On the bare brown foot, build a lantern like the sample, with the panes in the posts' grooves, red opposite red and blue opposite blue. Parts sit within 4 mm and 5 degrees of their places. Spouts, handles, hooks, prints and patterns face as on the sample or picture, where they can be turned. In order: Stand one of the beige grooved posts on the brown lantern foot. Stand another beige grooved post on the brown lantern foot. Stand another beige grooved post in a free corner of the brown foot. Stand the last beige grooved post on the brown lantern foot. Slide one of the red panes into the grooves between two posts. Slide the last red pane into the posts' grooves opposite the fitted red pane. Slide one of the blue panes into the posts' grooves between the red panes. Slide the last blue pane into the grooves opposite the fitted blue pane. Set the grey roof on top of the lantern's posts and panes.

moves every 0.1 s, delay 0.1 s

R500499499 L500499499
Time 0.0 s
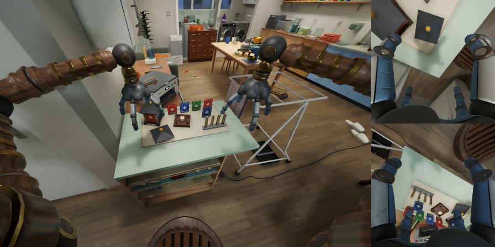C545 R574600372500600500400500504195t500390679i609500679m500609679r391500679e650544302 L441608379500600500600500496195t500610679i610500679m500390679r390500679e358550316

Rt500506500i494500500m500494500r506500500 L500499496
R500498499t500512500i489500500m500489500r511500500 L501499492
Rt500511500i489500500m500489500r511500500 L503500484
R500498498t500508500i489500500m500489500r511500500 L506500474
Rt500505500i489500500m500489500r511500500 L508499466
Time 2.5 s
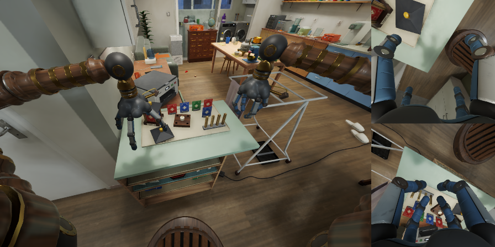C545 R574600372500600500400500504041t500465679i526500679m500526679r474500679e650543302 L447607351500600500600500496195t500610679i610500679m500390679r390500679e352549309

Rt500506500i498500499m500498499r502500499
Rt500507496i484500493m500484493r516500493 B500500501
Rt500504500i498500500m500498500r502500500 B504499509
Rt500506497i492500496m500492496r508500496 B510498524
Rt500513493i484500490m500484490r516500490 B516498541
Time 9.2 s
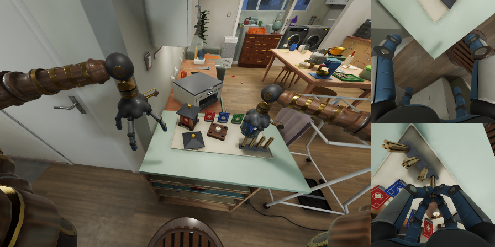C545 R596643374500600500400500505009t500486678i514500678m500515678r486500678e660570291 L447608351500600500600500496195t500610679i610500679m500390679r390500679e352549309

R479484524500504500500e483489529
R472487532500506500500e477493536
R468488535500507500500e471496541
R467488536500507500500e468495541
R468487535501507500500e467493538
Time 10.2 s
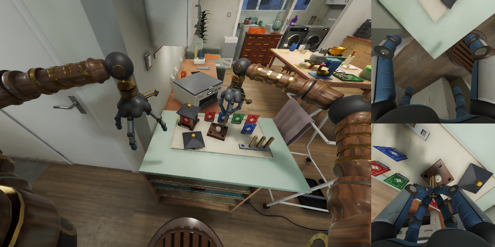C545 R566628408500600499404500529009t500486678i514500678m500515678r486500678e630561326 L447607351500600500600500496195t500610679i610500679m500390679r390500679e352549309

R474508528501506500500e463506525
R483520519501505500500e473512517
R492525511502504500500
R498521503
R501514500501501500500
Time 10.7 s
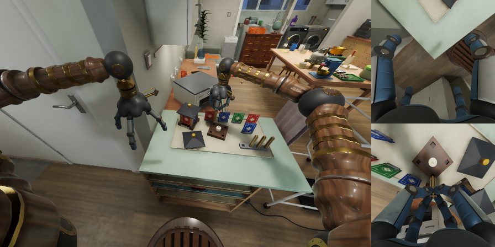C545 R554633422500600500408500539009t500486678i514500678m500515678r486500678e614563336 L447606350500600500600500496195t500610679i610500679m500390679r390500679e353548309

R501513498t500526482i463499471
R501508498
hold
hold
hold
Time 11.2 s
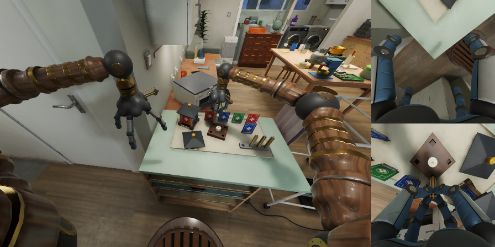C545 R554639422500600500408500540009t500486678i514500678m500514678r486500678e614566336 L447606351500600500600500496195t500610679i610500679m500390679r390500679e352548309

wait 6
R502499499
hold
hold
hold
R501502498500501500500
R501505498
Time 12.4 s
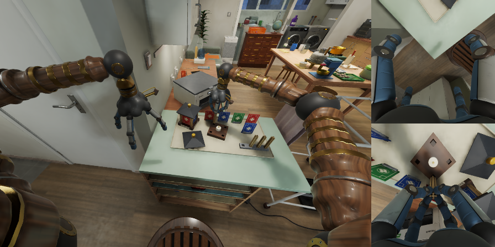C545 R554639422500600500408500540009t500486678i514500678m500514678r486500678e615566336 L447606351500600500600500496195t500610679i610500679m500390679r390500679e352548309

R501507498e496502502
R500506499
R500505499
R501505498
hold
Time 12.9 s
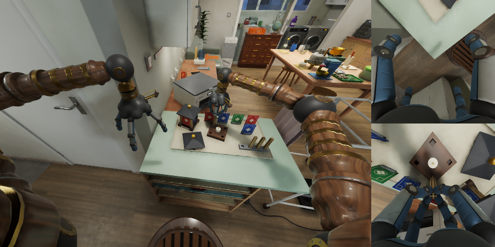C545 R554645422500600500409500540009t500486678i514500678m500514678r486500678e614570336 L447609351500600500600500496195t500610679i610500679m500390679r390500679e352549309

hold
R501505499
R501509499501500501500
R502513498
R503517497501500501500
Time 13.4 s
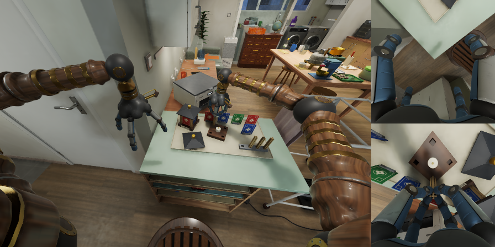C545 R554646423499600501409499540008t500486678i514500678m500514678r486500678e615571336 L447608351500600500600500496195t500610679i610500679m500390679r390500679e353549309

R502520498
R502521498
R501518498
hold
hold
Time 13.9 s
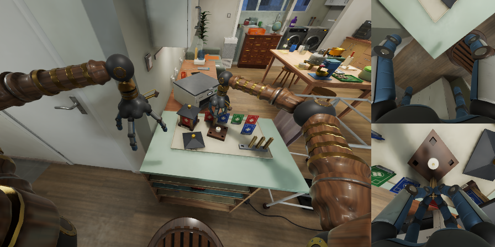C545 R555649423498600502409498541008t500486678i514500678m500514678r486500678e616573336 L447609351500600500600500496195t500610679i610500679m500390679r390500679e353550310

hold
R501507498t500514491i480500487m500479487r520500487
R501503498t500499500i499500500m500499500r501500500
R501502498i501500500m500501500r499500500
Rt500499500i501500500m500501500r499500500
Rt500499499i501500499m500501499r499500499
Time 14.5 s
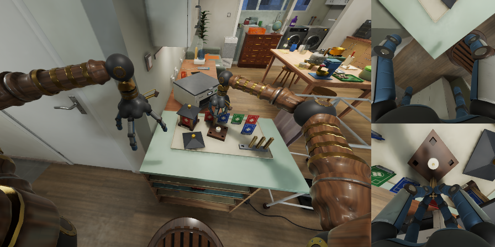C545 R555649422498600502409498540012t500484678i516500679m500517679r484500679e616573335 L447608351500600500600500496195t500610679i610500679m500390679r390500679e353549309

Rt500498499i502500499m500502499r498500499
Rt500491500i508500500m500508499r492500500
Rt500491501i510500501m500509500r490500501
Rt500494501i507500501m500506501r494500501
Ri502500501
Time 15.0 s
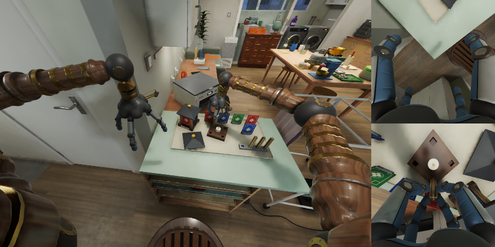C545 R555650422499600502409498540029t500476678i524500678m500524678r476500678e617573335 L447608351500600500600500496195t500610679i610500679m500390679r390500679e352549309

hold
R500499499
Rm500499500
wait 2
R500494499
R501488499e498493501
R502481497500499500500e500488500
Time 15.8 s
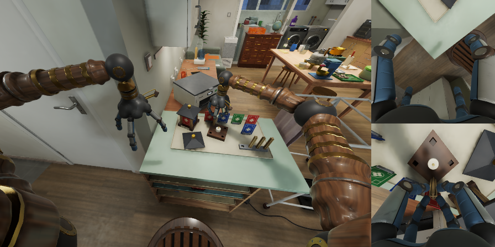C545 R555648422499600502409498540030t500475679i525500679m500525679r475500679e617573335 L447608351500600500600500496195t500610679i610500679m500390679r390500679e352549309

R505476494500498500500t500502500i498500500m500498500r502500500
R514479486500497500500t500503499i495500498m500496498r504500498
R525485477500496500500t500509496i486500494m500487494r513500494
R533490469499495500500t500501499i498500499m500498499r502500499e532495478 Le502502502
R536492466499494500500t500505498i493500497m500492497r507500497e533495475
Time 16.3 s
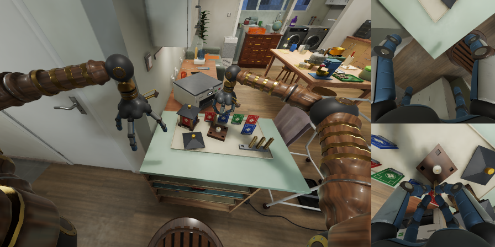C545 R563638414499600502406498535017t500481676i516500676m500517676r482500675e625567330 L447609350500600500600500496195t500610679i610500679m500390679r390500679e352549309

R537493465499494500500t500497503i507500504m500506504r495500504e534498471
R537494465499494500500t500500501i499500500m500499500r501500500e533498469
R537495465499494500500t500497502i506500503m500506503r495500503e530497469
R536494465499493500500t500498501
R536494465498493500500
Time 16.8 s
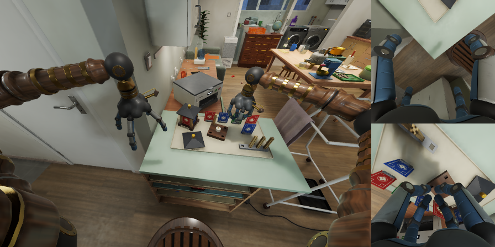C545 R583634396499600502403499524021t500479678i519500678m500519678r480500677e645563312 L447607351500600500600500496195t500610679i610500679m500390679r390500679e352548309

R536493465498494499500
R536495465499494499500e523497465
R535496466499494500500e522497463
R531498470499495500500
R525501476499496500500
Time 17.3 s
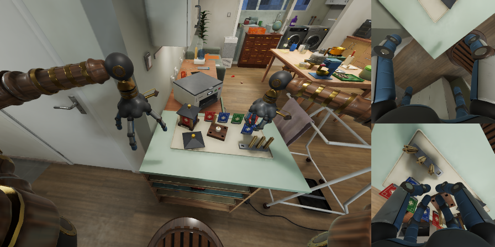C545 R603632377500600501401499512024t500478679i522500679m500522679r478500679e660563291 L447608351500600500600500496195t500610679i610500679m500390679r390500679e352549309

R515504485
R506506493499499499500
R501504498
R499501499
hold
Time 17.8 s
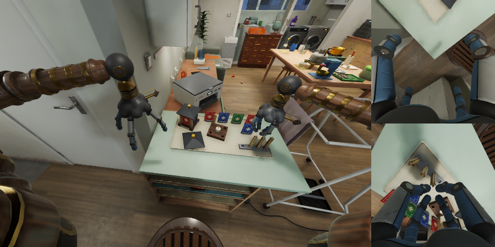C545 R609634372500600500400500509024t500478679i522500679m500522679r478500679e664564283 L447608351500600500600500496195t500610679i610500679m500390679r390500679e352549309

hold
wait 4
R499499499
hold
hold
R499504500
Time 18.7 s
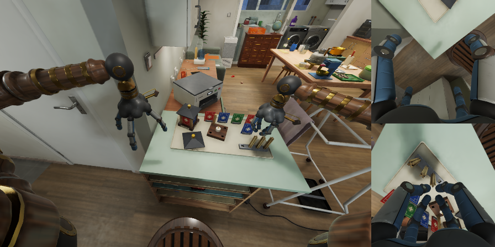C545 R609634372500600500400500509024t500478679i522500679m500522679r478500679e663564283 L447608351500600500600500496195t500610679i610500679m500390679r390500679e352549309

R498511500500501500500
R499519500e499510503
R499524500501501500500e499513502
R499523500e499513502
R499518500t500503500i497500500m500498500r502500500e499510502
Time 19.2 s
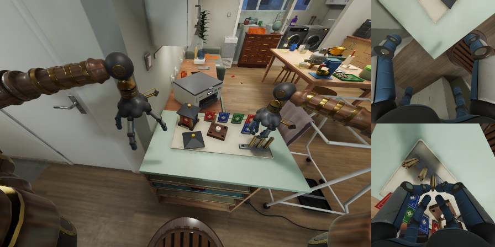C545 R608643372500600500401500510024t500478679i522500679m500522679r478500679e663568283 L447607351500600500600500496195t500610679i610500679m500390679r390500679e352549309

R500514499500500500500t500505500i495500500m500495500r504500500
R500510499t500505500i495500500r505500500
R499505499t500505500i494500500m500495500r505500500
Rt500505500i494500500m500495500r505500500
Rt500501500i497500500m500497500r505500500
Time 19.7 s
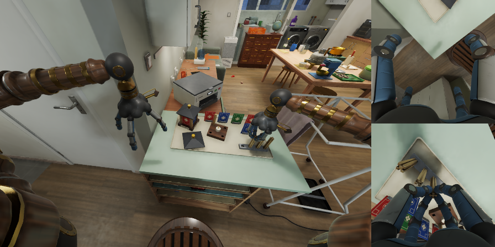C545 R608650373500600500401500510014t500484679i516500680m500517679r483500679e663572284 L447608351500600500600500496195t500610679i610500679m500390679r390500679e352549309

Rt500510494i485500491m500485491r514500492
Rt500520486i470500478m500471479r529500479
Rt500528480i460500468m500461469r538500468
R500498499t500526481i462500469m500463470r537500470
R499493499m501463471
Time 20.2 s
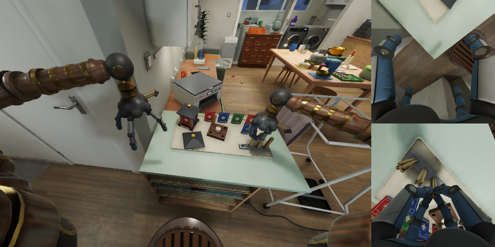C545 R608650373500600500401500510009t500486678i514501678m500514678r486500678e663572284 L447608351500600500600500496195t500610679i610500679m500390679r390500679e352549309

R499486499r536500471
R498478499t500525482
R495473501500501500500
R483478507500503500500e493489517
R469487514500504500500e486492529
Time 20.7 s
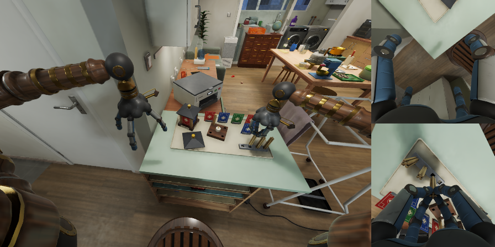C545 R606640373500600501401500512009t500486678i514501678m500514678r486500678e663568284 L447608351500600500600500496195t500610679i610500679m500390679r390500679e352549309

R459493519500505500500e479496539
R453495521500507500500e476497541
R450496521500507500500e473499542
R451495522500506500500e470500542
R451495522500506500500e469499539
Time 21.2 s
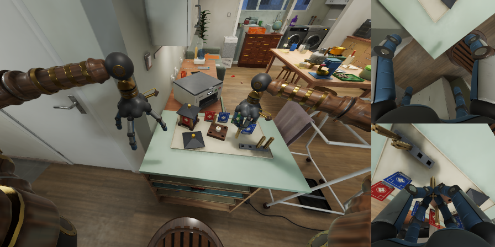C545 R582637384500600500403500523009t500486678i514501678m500514678r486500678e652565303 L447607351500600500600500496195t500610679i610500679m500390679r390500679e352549309

R451496522501507501500e466500539
R451496522501507501500e464500537
R452496522501506500500e461499536
R455499520501506500500e463503532
R460499517501505501500e468502525
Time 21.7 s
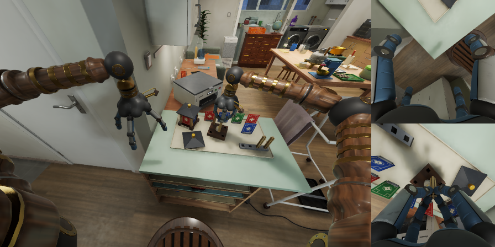C545 R555634397500600500406500535009t500486678i514501678m500514678r486500678e633563324 L447606351500600500600500496195t500610679i610500679m500390679r390500679e352548309

R474506511501504501500
R487512505
R496511502
R500510499
R501505498500500500500
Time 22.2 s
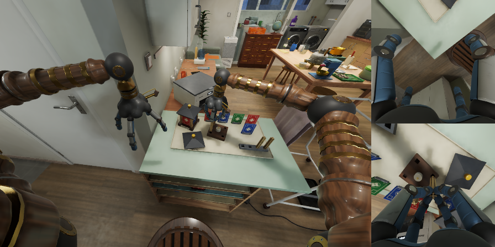C545 R545640402500600500408500540009t500486678i514501678m500514678r486500678e623566331 L447608351500600500600500496195t500610679i610500679m500390679r390500679e352549309

hold
R500499499
hold
hold
Rt500525483i462498470
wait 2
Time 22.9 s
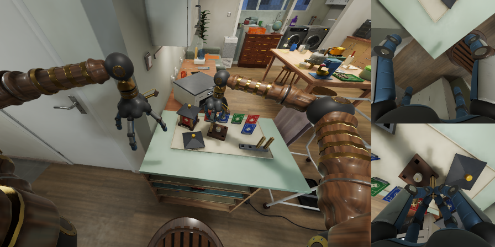C545 R545641402500600500408500540009t500486678i514500678m500514678r486500678e623567331 L447608351500600500600500496195t500610679i610500679m500390679r390500679e352549309

hold
hold
R501499499
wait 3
R502502497
R502505497
R501506498
R501506498
